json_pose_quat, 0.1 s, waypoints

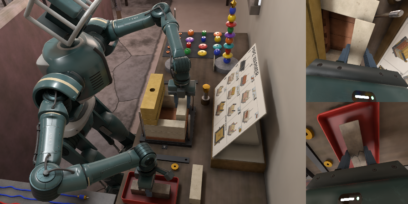R 380 -344 18, 0 0 -100, 0 -100 0, 39. L 462 12 121, 1 -1 -100, 100 1 1, 39. Base. Camera 572 -861 955, -20 71 -68, 98 19 -9
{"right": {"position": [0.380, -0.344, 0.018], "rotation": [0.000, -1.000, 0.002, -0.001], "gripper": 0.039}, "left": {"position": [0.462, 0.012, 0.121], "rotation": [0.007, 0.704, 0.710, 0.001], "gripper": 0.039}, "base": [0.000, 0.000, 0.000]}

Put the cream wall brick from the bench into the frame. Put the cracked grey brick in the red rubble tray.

{"right": {"position": [0.380, -0.344, 0.016], "rotation": [0.002, -1.000, -0.002, -0.002], "gripper": 0.025}, "left": {"position": [0.462, 0.012, 0.101], "rotation": [0.005, 0.707, 0.707, 0.001], "gripper": 0.025}}
